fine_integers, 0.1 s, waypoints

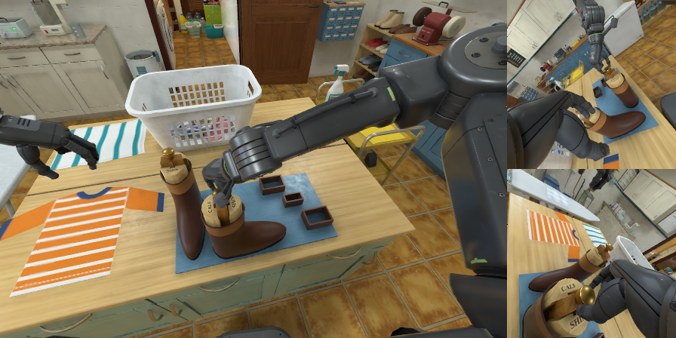R 420 46 319, 0 0 -100, 70 71 0, 19, tips 14 17 105, 12 61 105, 5 37 59, -8 35 53, -18 34 47. L 434 319 420, -1 0 -100, -38 93 0, 52, tips 13 -7 105, 20 -72 105, 6 -72 105, -8 -34 55, -18 -33 50. Base. Head -6 48. Camera 132 -6 716, 66 -7 -74, -10 -100 0
42017,4557,31922,11958,29018,8,1899,1421,1747,10472,1207,6082,10542,515,3730,5907,-798,3511,5258,-1784,3359,4708,43382,31924,41954,5991,-30778,-52,5197,1268,-714,10461,1966,-7188,10536,556,-7153,10518,-810,-3374,5549,-1829,-3269,4995,0,0,0,-994,8373

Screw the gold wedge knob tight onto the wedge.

41997,4541,31994,12156,28944,-8,2100,456,1745,10472,2116,6176,10542,512,3730,5780,-802,3512,5225,-1824,3390,4522,43374,31951,41943,5990,-30779,-61,5242,1283,-712,10459,1964,-7202,10536,552,-7197,10514,-811,-3385,5499,-1817,-3263,4992,3,-20,-1,-824,8299
